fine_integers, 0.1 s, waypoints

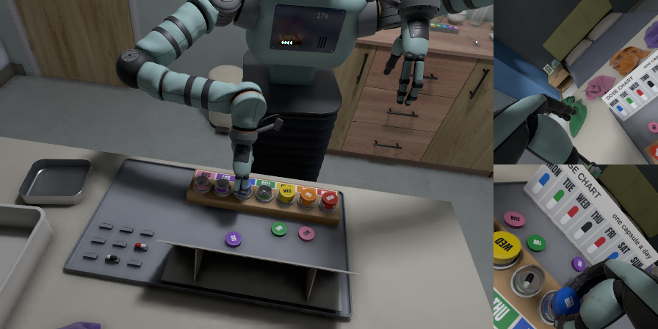R 458 -157 83, -19 3 -98, 97 -15 -19, 34, tips 13 15 104, 18 62 105, 3 61 105. L 474 107 391, 0 0 -100, -100 0 0, 81, tips 13 10 103, 18 -89 104, 3 -90 105. Base. Camera 1042 -196 721, -71 5 -70, 0 100 7
45763,-15726,8323,-22698,-19479,1860,3353,1303,1542,10441,1818,6244,10524,319,6065,10533,47397,10708,39066,22214,-22195,-18,8060,1270,1032,10331,1784,-8905,10426,344,-8954,10524,0,0,0

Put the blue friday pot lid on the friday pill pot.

45563,-15725,7923,-22605,-19392,2055,1920,1373,2740,10229,1785,5634,10429,349,5478,10395,47397,10782,39089,22221,-22199,-21,8060,1270,1032,10331,1784,-8905,10426,344,-8954,10524,-11,-13,1
